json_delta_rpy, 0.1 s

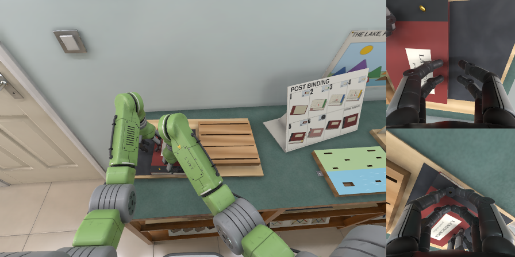R 473 56 55, 5 4 -100, -57 82 0, 16, tips 18 -16 146, 18 16 146, -18 6 143, -18 -6 144. L 567 169 49, 0 -13 -99, 3 99 -13, 28, tips 18 22 146, 18 -22 147, -18 -22 147, -18 21 147. Base. Camera 109 -1 727, 63 -2 -78, -2 -100 0

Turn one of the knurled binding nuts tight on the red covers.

{"right": {"position": {"x": 1.3, "y": -3.8, "z": -0.8}, "rotation": {"roll": 0.0, "pitch": 0.0, "yaw": -12.6}, "grip": 0.01}, "left": {"grip": 0.23}}
